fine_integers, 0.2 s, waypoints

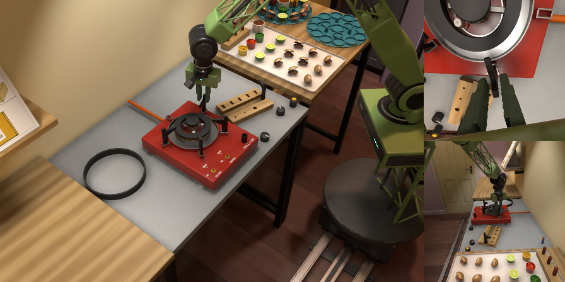R 816 52 936, 0 0 -100, 92 -39 0, 19. Base. Camera 847 1260 1998, -3 -69 -72, -100 5 0
81619,5189,93576,26143,17412,11,1915,0,0,0

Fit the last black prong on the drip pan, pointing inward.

81138,4958,95762,26031,17584,4,1915,-3,-2,-1
